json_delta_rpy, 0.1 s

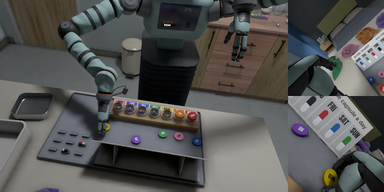R 522 -305 23, 0 0 -100, 99 -15 0, 44, tips 13 11 104, 17 68 105, 3 67 105. L 474 107 391, 0 0 -100, -100 0 0, 81, tips 13 10 103, 18 -89 104, 3 -90 105. Base. Camera 1042 -196 721, -71 5 -70, 0 100 7

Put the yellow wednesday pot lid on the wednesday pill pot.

{"right": {"position": {"x": -0.4, "y": -0.5, "z": -1.1}, "grip": 0.42, "index": {"index_x": 0.0, "index_y": -1.0, "index_z": 0.0}, "middle": {"middle_x": 0.0, "middle_y": -1.0, "middle_z": 0.0}}}
